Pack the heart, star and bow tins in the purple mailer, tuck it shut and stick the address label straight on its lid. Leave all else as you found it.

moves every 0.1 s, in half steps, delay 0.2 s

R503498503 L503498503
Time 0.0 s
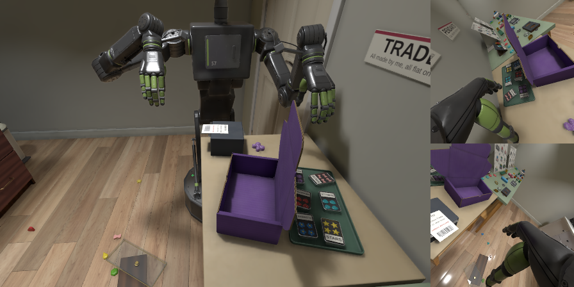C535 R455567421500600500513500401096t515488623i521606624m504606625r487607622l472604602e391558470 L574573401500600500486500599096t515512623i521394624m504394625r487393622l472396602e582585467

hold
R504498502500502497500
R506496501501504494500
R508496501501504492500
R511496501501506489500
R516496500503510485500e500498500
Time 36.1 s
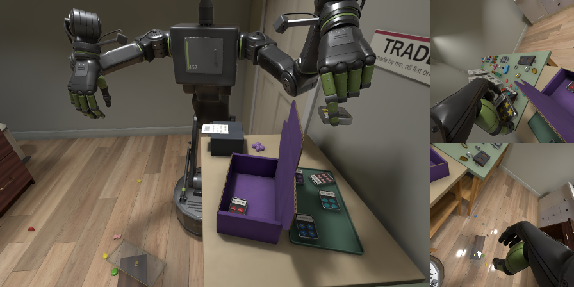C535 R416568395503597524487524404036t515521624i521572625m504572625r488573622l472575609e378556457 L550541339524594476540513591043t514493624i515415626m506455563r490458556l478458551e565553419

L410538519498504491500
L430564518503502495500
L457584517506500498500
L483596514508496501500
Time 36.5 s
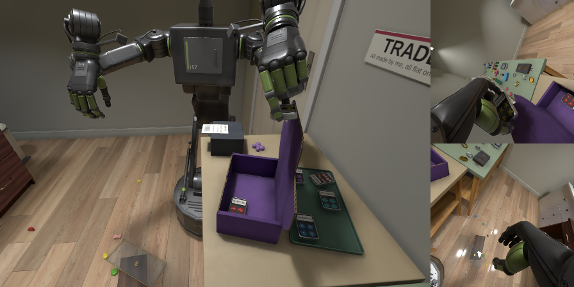C535 R416568395503597524487524404036t515521624i521572625m504572625r488573622l472575609e378556457 L527548343531591473543512589043t514493624i515415626m506455563r490458556l478458551e556560418

L501604514513496503500
L513606513512496506500
L520606509512496506500
L522606508512496506500e524550529
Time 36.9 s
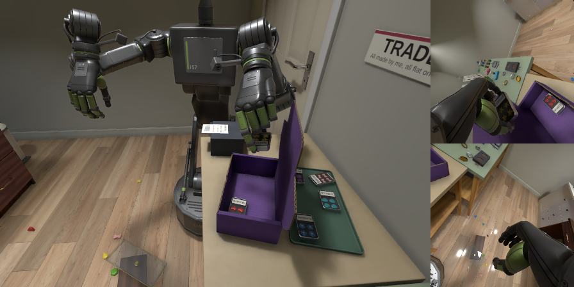C535 R416568395503597524487524404036t515521624i521572625m504572625r488573622l472575609e378556457 L526571346530593481541506591043t514493624i515415626m506455563r490458556l478458551e557573423

L521602506509496505500
L517588505505496503500
L511570504
L505552503501500502500
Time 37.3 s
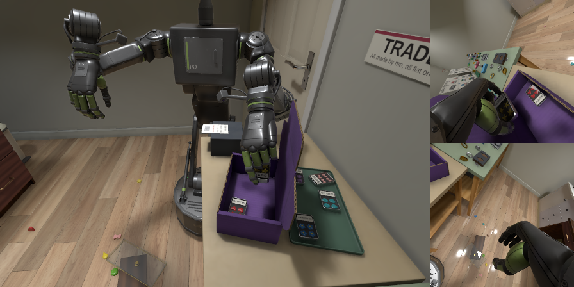C535 R416568395503597524487524404036t515521624i521572625m504572625r488573622l472575609e378556457 L529591347528595488538501592043t514493624i515415626m506455563r490458556l478458551e562584430

L503532503
L503512503500500500500
hold
L501498502
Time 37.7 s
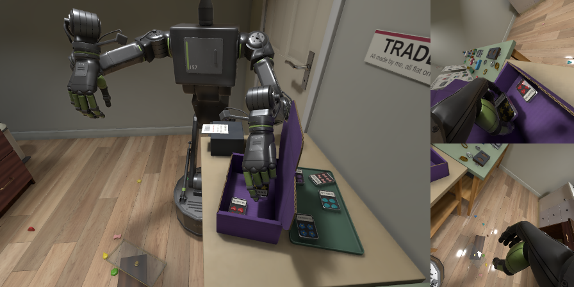C535 R416568395503597524487524404036t515521624i521572625m504572625r488573622l472575609e378556457 L530601347527596489538500593043t514493624i515415626m506455563r490458556l478458551e563587433

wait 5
L501498502
hold
hold
L503506500
L503516500
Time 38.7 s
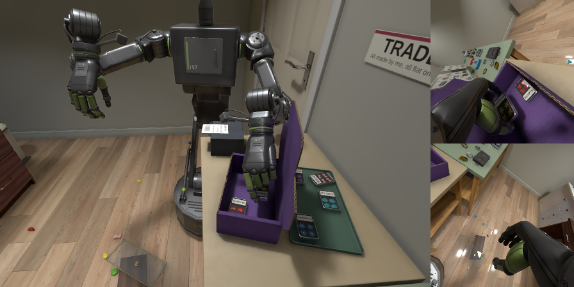C535 R416568395503597524487524404036t515521624i521572625m504572625r488573622l472575609e378556457 L530602347527596489538500593043t514493624i515415626m506455563r490458556l478458551e563587433

L504530502
L504540502
L503542503
L503540503
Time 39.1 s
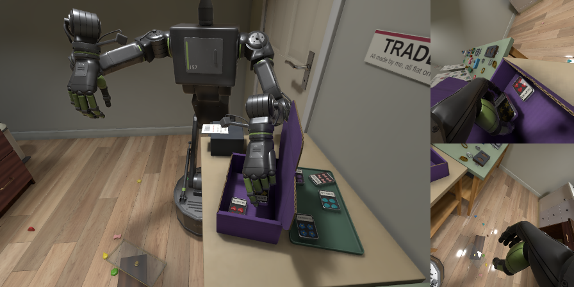C535 R416568395503597524487524404036t515521624i521572625m504572625r488573622l472575609e378556457 L531608347527596489538500593043t514493624i515415626m506455563r490458556l478458551e563590435

L501532502
L501524502
L501516502
L501510502
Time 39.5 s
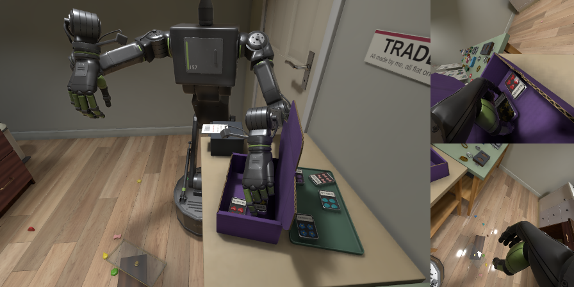C535 R416568395503597524487524404036t515521624i521572625m504572625r488573622l472575609e378556457 L531616347527596489538500593043t514493624i515415626m506455563r490458556l478458551e563593437

L500504503
L500500503
hold
hold
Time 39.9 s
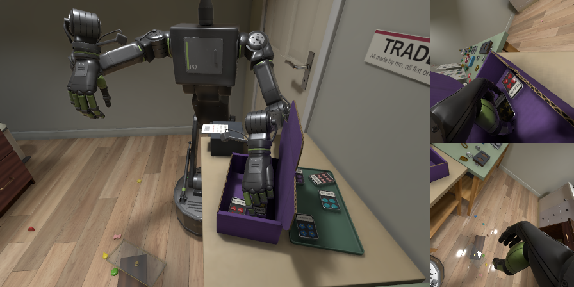C535 R416568395503597524487524404036t515521624i521572625m504572625r488573622l472575609e378556457 L531617347527596489538500593043t514493624i515415626m506455563r490458556l478458551e563593437

Lt501490500i501509500
Lt501500500i500501500
Lt500502500i500498500
Lt500504500i500496500
hold
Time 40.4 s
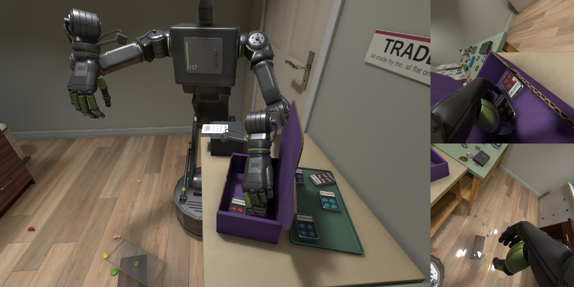C535 R416568395503597524487524404036t515521624i521572625m504572625r488573622l472575609e378556457 L531617347527596489538500593045t514494624i515413626m506455563r490458556l478458551e563593437

Li500497500m500500501
Lm500501505r500502503l500501501
Lm500502507r500502506l501502505
Lm500502508r500501505l500502504
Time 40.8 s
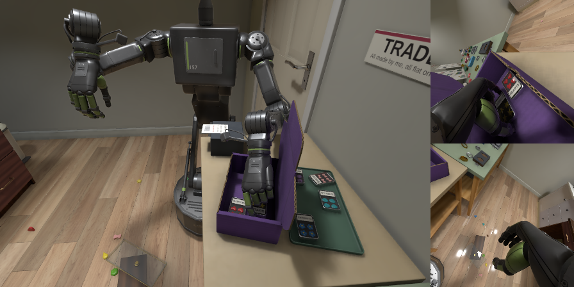C535 R416568395503597524487524404036t515521624i521572625m504572625r488573622l472575609e378556457 L531617347527596489538500593050t514497624i515409626m506455564r490459557l478458551e563593437

L501496502m500500506l501502506
L501492502t501500500m500499504r500500502
L501484502l501500504
L503472503r500500502
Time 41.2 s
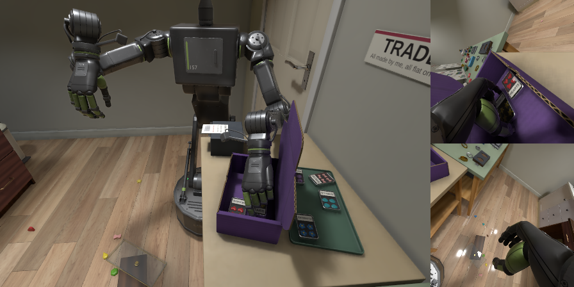C535 R416568395503597524487524404036t515521624i521572625m504572625r488573622l472575609e378556457 L531617347527596489538500593049t514497624i515409626m506457573r490460562l478461557e563593437

L503454503m500500501r500500502l500500501
L501434504r500500502
L498416507497498500500r500500502
L497400513495498497500
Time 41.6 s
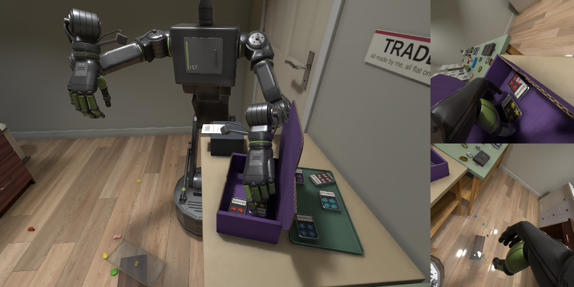C535 R416568395503597524487524404036t515521624i521572625m504572625r488573622l472575609e378556457 L531608347527596489538500593050t515497624i515409626m506456574r490460565l478461559e563590435

L497394518493498495500
L497392525489496496500
L494392533485492494500
L494396543481490492500
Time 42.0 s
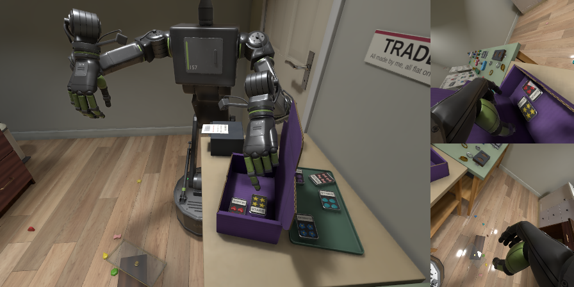C535 R416568395503597524487524404036t515521624i521572625m504572625r488573622l472575609e378556457 L530586350529594484536505593050t515497624i515409626m506456574r490460566l478461559e563583430

L495402551477488493500
L500410557474486493500
L504420562471482493500
L512432562469480494500
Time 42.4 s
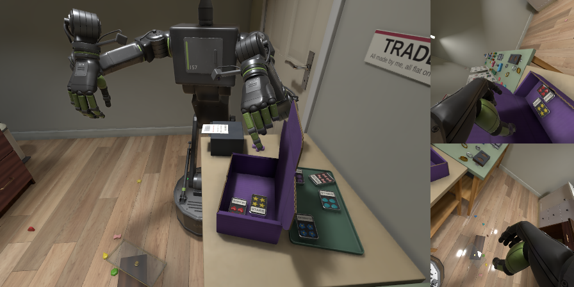C535 R416568395503597524487524404036t515521624i521572625m504572625r488573622l472575609e378556457 L529564360536588471528520594050t515497624i515409626m506456574r490460566l478461559e563579427

L525442559469478497500
L544450551473476501500
L563456542476474509500e488524510
L581468530483472514500e477540516
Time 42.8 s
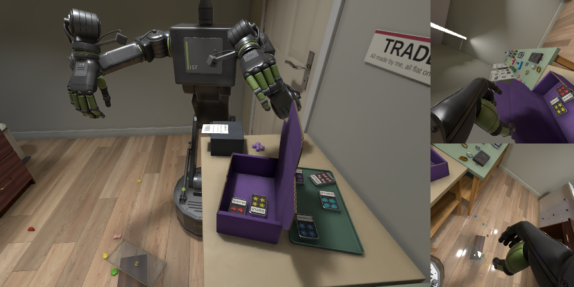C535 R416568395503597524487524404036t515521624i521572625m504572625r488573622l472575609e378556457 L535551372544579458514541590050t515497624i515409626m506456574r490460566l478461559e566577427

L596486517491472520500e504530520
L606504507496472524500
L608524500501476527500
L599544494508480529500
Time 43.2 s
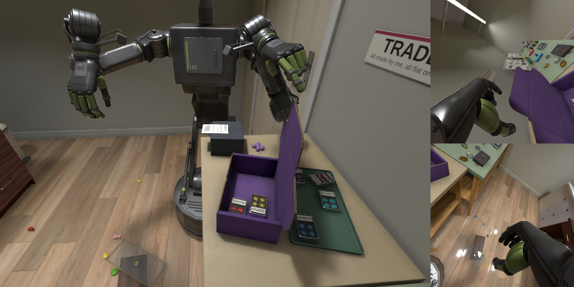C535 R416568395503597524487524404036t515521624i521572625m504572625r488573622l472575609e378556457 L557548376539583461485548587050t515497624i515409626m506456574r490460566l478461559e567584431

L587562493513482528500
L573576492516484526500
L563586492519488526500
L552594494520490525500
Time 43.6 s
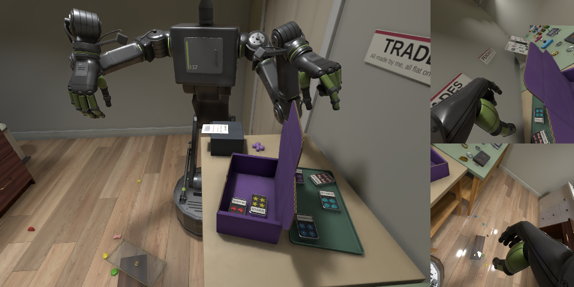C535 R416568395503597524487524404036t515521624i521572625m504572625r488573622l472575609e378556457 L573561375526592472467536587050t515497624i515409626m506456574r490460566l478461559e572591439

L545600495520492522500
L537602495521492519500
L533600496520494518500
L526596497515496516500
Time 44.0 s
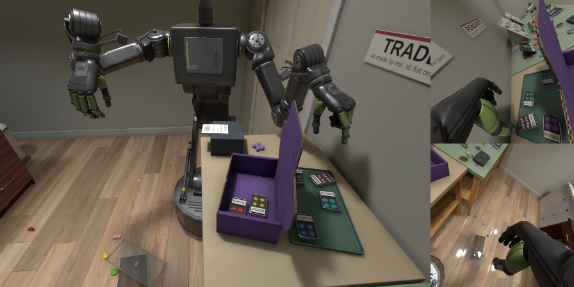C535 R416568395503597524487524404036t515521624i521572625m504572625r488573622l472575609e378556457 L583583374511599488457515589050t515497624i515409626m506456574r490460566l478461559e572598447

L520586499513496513500
L511566501509496508500
L506542501505498503500
L503522500503500503500
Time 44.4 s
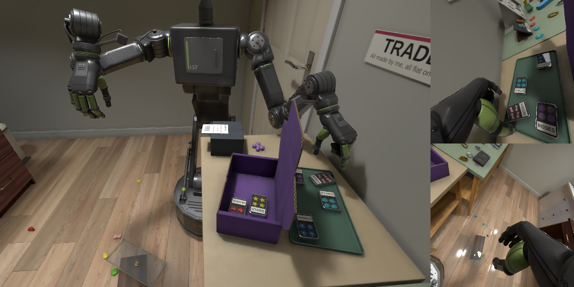C535 R416568395503597524487524404036t515521624i521572625m504572625r488573622l472575609e378556457 L587603374501600499453501588050t515497624i515409626m506456574r490460566l478461559e571603453

L501508502
hold
hold
hold
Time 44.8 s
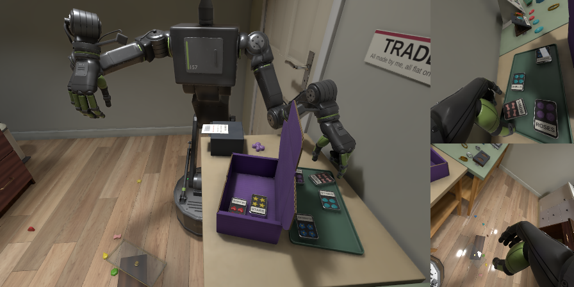C535 R416568395503597524487524404036t515521624i521572625m504572625r488573622l472575609e378556457 L587605374500600500453500588050t515497624i515409626m506456574r490460566l478461559e571604454

hold
L498500501500502500500t500496500i500504500
L498506501498504501500
L498514501497508505500t500496500i500504500
L498518501496510508500t500496500i500504500
L498522501496510508500t500499500i500501500
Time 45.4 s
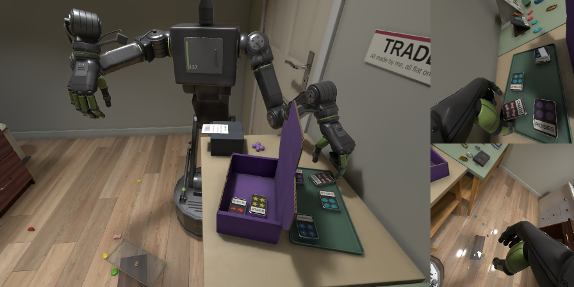C535 R416568395503597524487524404036t515521624i521572625m504572625r488573622l472575609e378556457 L587608373497600499457500590043t515493624i515413626m506456574r490460566l478461559e571605455

L498524501495510507500t500493500i501507500m500500498r500500499l501500499
L499524498497508505500t500498500i501503500m499500500r501500500l501500500
L498524501t500491500i501509500m500500498r500500498l500500499
L498522501t500501500i500498500m500500501r500500501l500500501
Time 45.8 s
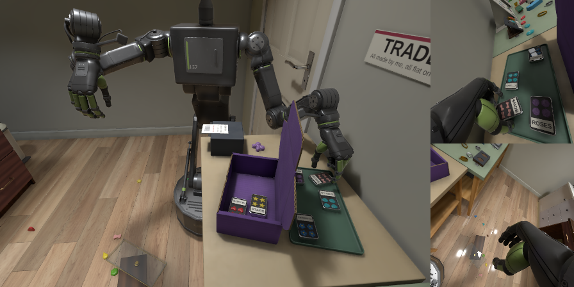C535 R416568395503597524487524404036t515521624i521572625m504572625r488573622l472575609e378556457 L587613373493600497463500593036t515489625i515419626m506456573r490460566l479461559e570607458

L498520501
L500516503i499495500r500500501
L501508502
L501502502
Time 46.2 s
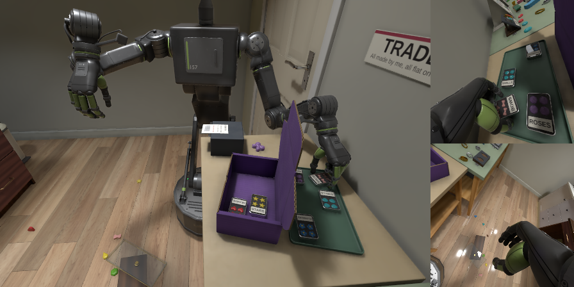C535 R416568395503597524487524404036t515521624i521572625m504572625r488573622l472575609e378556457 L586617373492600497463500593037t515489625i515417626m506456574r490460566l479461560e569608460

hold
hold
Lt500494500i500504500
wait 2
Li500505500
Lt500496500i500505500
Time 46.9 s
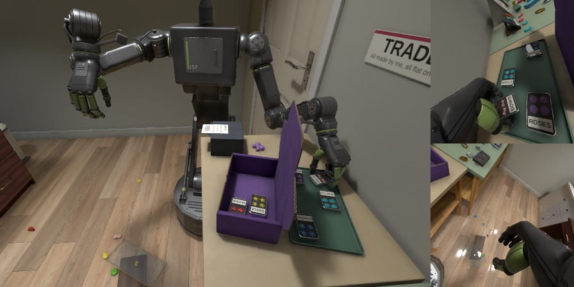C535 R416568395503597524487524404036t515521624i521572625m504572625r488573622l472575609e378556457 L586617373492600497463500593033t515486625i515420626m506456574r490460566l479461560e569608460

Li500505500
L500502503t500496500i500506500
Lt500496500i500506500
Lt500496500i500506500
Lt500499500i500502500
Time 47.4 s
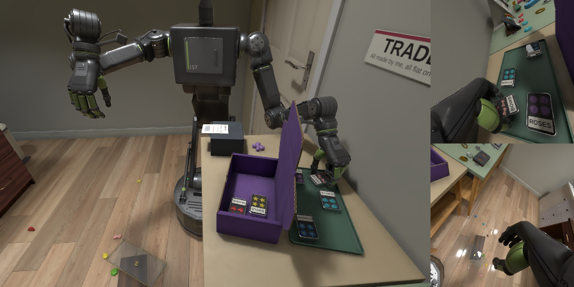C535 R416568395503597524487524404036t515521624i521572625m504572625r488573622l472575609e378556457 L587617373492600497463500593028t515484625i515425626m506456574r490460566l479461560e569608460

Lt500493499i501508498m500500499r500500499l500500499
L500502503501502502500t501486498i502515497m500500497r500500497l501500497
Lt501481496i502518495
L500502503500500500500i502517496m500500497r500500497l501499497
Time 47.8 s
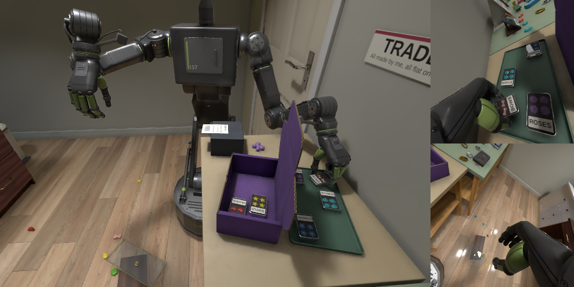C535 R416568395503597524487524404036t515521624i521572625m504572625r488573622l472575609e378556457 L586617373492600497464500593026t515483625i515427625m506456573r490460565l479461559e570608460

L500500503t501481496i502518496m500500497r500500497l501500497
Li502517496m500500497r500500497
L498498501t501482497m500500497r500500497l500500498
hold
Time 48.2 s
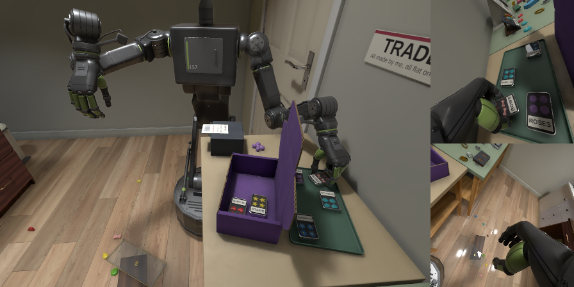C535 R416568395503597524487524404036t515521624i521572625m504572625r488573622l472575609e378556457 L586617373492600497464500593025t515482624i515428625m506456569r490460561l479461555e570608460

Lm500500497r500499497l500500498
hold
L501494502m500500497r500499498l500499498
L501490502
L500474500
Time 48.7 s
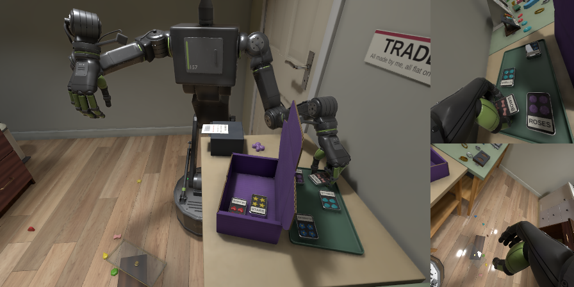C535 R416568395503597524487524404036t515521624i521572625m504572625r488573622l472575609e378556457 L586617373492600497464500593025t515482624i515428625m506456565r490459558l479461553e570608460

L499454498497502500500m500499499r499499499l500499499
L495434494497504500500
L491416486496508498500
L486402480493512498500r500498499l500499500
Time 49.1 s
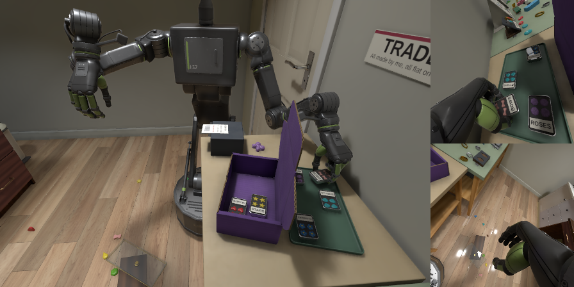C535 R416568395503597524487524404036t515521624i521572625m504572625r488573622l472575609e378556457 L586609372492600496465501594026t515482624i515428625m506455563r490458557l478459551e571606456

L481396474492514496500
L476394468491516495500
L472396466489518496500
L469398466489520496500
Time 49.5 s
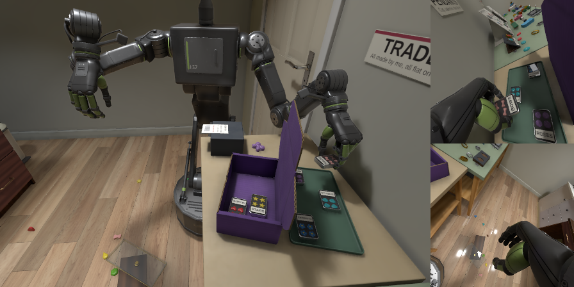C535 R416568395503597524487524404036t515521624i521572625m504572625r488573622l472575609e378556457 L583590367494599492473506596026t515482624i515428625m506455563r490457556l478458551e573595444

L465400467489520496500
L461402468489522496500
L456402469491522495500
L449404475493522495500
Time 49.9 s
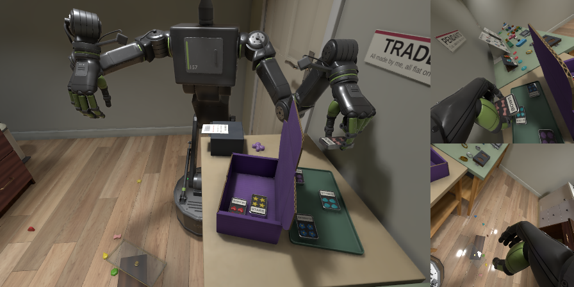C535 R416568395503597524487524404036t515521624i521572625m504572625r488573622l472575609e378556457 L576568358495599485488514598026t515482624i515428625m506455563r490457556l478458551e572582432

L441408481495520497500
L433416490497520497500
L424424502503518497500
L415440515509514498500
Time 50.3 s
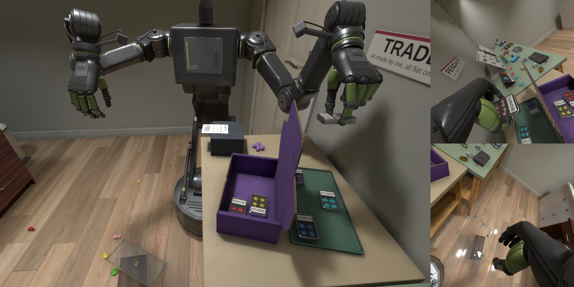C535 R416568395503597524487524404036t515521624i521572625m504572625r488573622l472575609e378556457 L562546352496598482507518598026t515482624i515428625m506455563r490457556l478458551e568566423

L408462526512512498500
L407492532513510497500e468484490
L413524535513508497500e503502500
L430554534513506497500e529520510
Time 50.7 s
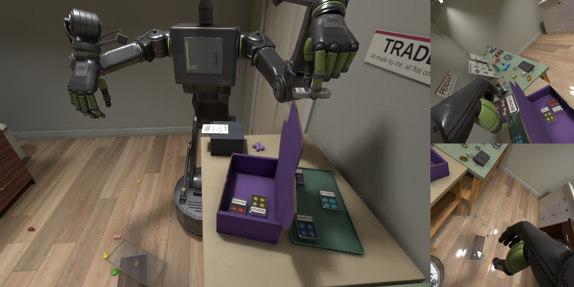C535 R416568395503597524487524404036t515521624i521572625m504572625r488573622l472575609e378556457 L545538356496599489515511598026t515482624i515428625m506455563r490457556l478458551e559558418

L446580529510504497500e538536518
L461596522507502496500e546542525
L471606516505502496500e552542530
L480610511503502497500e545546533
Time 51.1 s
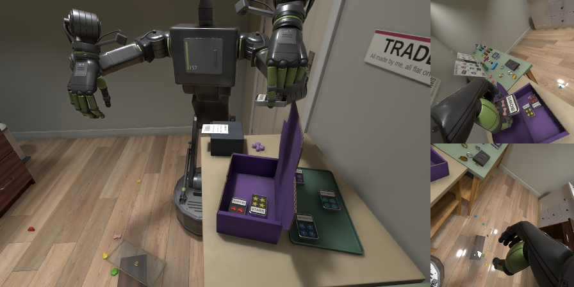C535 R416568395503597524487524404036t515521624i521572625m504572625r488573622l472575609e378556457 L529554363500600498520502598026t515482624i515428625m506455563r490457556l478458551e567564422

L485610507e528554534
L491610505502500499500
L495606504
L497598503499502498500
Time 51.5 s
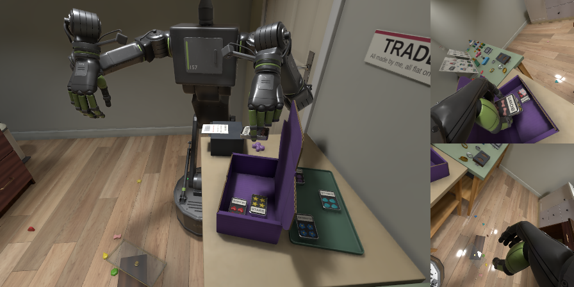C535 R416568395503597524487524404036t515521624i521572625m504572625r488573622l472575609e378556457 L526575364502600499520500598026t515482624i515428625m506455563r490457556l478458551e574576429

L497586503
L500568503
L501548502
L501528502
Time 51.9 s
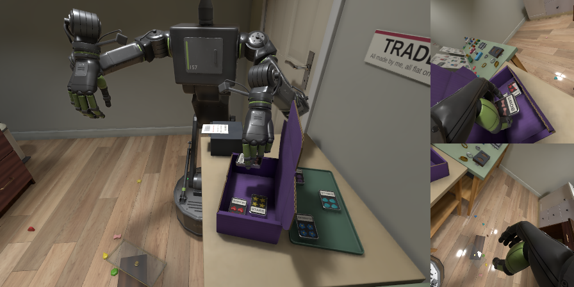C535 R416568395503597524487524404036t515521624i521572625m504572625r488573622l472575609e378556457 L525596364503600499521500598026t515482624i515428625m506455563r490457556l478458551e576585436

hold
L500500503
hold
hold
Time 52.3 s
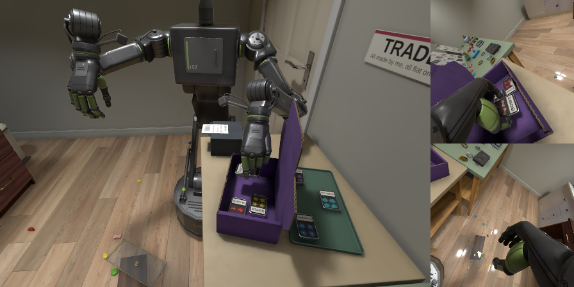C535 R416568395503597524487524404036t515521624i521572625m504572625r488573622l472575609e378556457 L525602364503600499521500598026t515482624i515428625m506455563r490457556l478458551e576587438

L501506502
L501516502
L501530502
L501538502
L503542503
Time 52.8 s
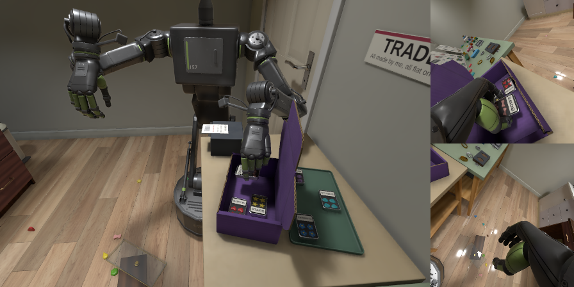C535 R416568395503597524487524404036t515521624i521572625m504572625r488573622l472575609e378556457 L525604364503600499521500598026t515482624i515428625m506455563r490457556l478458551e576589439

L503538503
L501532502
L501524502
L500516503
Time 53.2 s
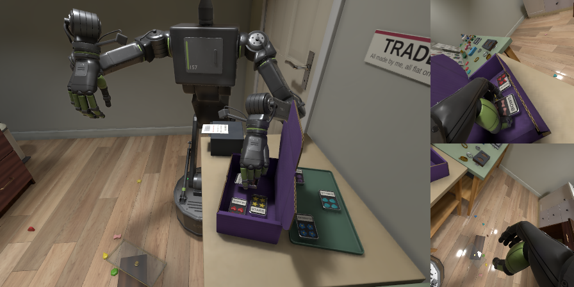C535 R416568395503597524487524404036t515521624i521572625m504572625r488573622l472575609e378556457 L525614364503600499521500598026t515482624i515428625m506455563r490457556l478458551e577592442

L501510502
hold
hold
hold
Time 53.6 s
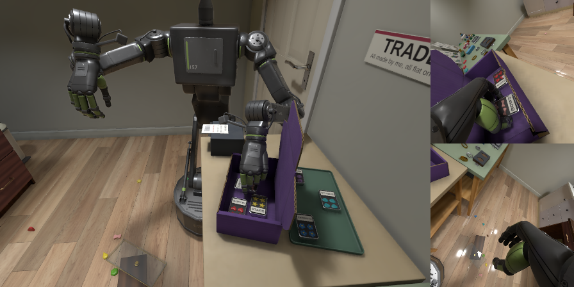C535 R416568395503597524487524404036t515521624i521572625m504572625r488573622l472575609e378556457 L525617364503600499521500598026t515482624i515428625m506455563r490457556l478458551e577593443

Lt500490499i501509499
Lt499500500i500501500
Lt500502500i500498500
Lt500504500i500496500
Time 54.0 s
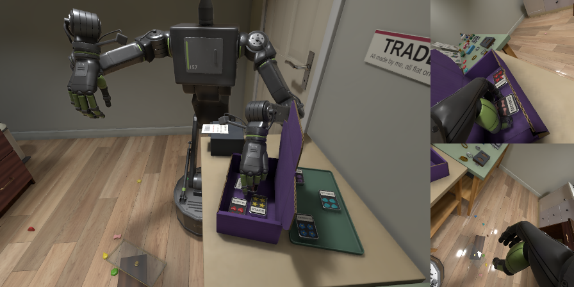C535 R416568395503597524487524404036t515521624i521572625m504572625r488573622l472575609e378556457 L526617364503600499521500598028t515484625i515427626m506455563r490457556l478458551e577593443

Lt500505500i500494500m500501503r500501502l500501501
Lt500503500i500495500m500501506r500500504l501502505
Lt500501500m500500506r500501504l500501503
Lt500499500m500500506r500503504l501501505
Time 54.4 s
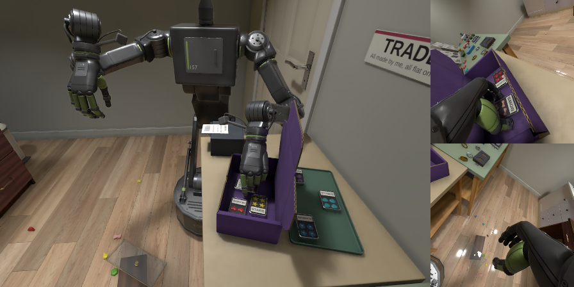C535 R416568395503597524487524404036t515521624i521572625m504572625r488573622l472575609e378556457 L526617364503600499521500598034t515488625i515421625m506456567r490457559l478460554e577593443

Lm500500505r500503504l501501504
Lr500501504
Lm500500502r500499503l500501502
L500496503r500500502
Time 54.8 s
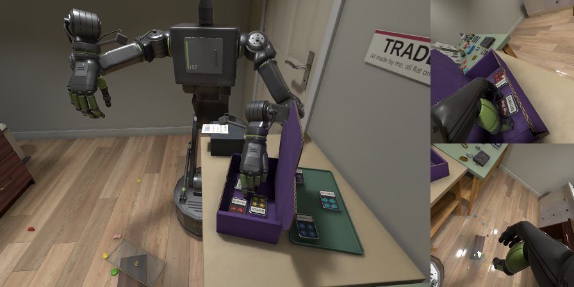C535 R416568395503597524487524404036t515521624i521572625m504572625r488573622l472575609e378556457 L526617364503600499521500598034t515487625i515420625m506456573r490460563l479461558e577593443

L500492503m500500501r500500502l500500501
L500486503
L498474501
L498458501
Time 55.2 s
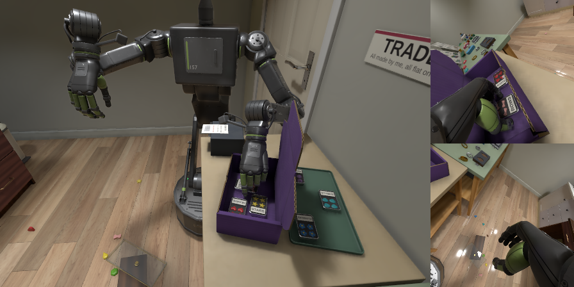C535 R416568395503597524487524404036t515521624i521572625m504572625r488573622l472575609e378556457 L525615365503600499521500598034t515487625i515420625m506456574r490460566l478461559e577592443

L492442506
L484426513502498499500
L471420521
L453418531500498497500
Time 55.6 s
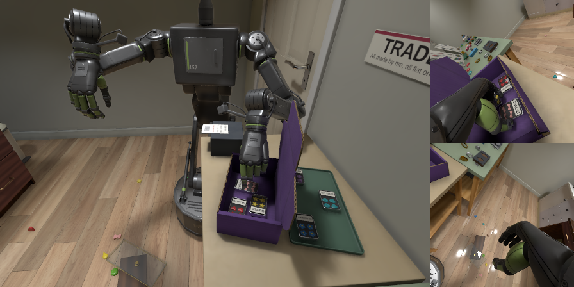C535 R416568395503597524487524404036t515521624i521572625m504572625r488573622l472575609e378556457 L523602366504600499520500598034t515487625i515420625m506456574r490460566l478461559e575589439

L437432536
L425446535500498497500
L428468525500500500500
L442488514500502503500
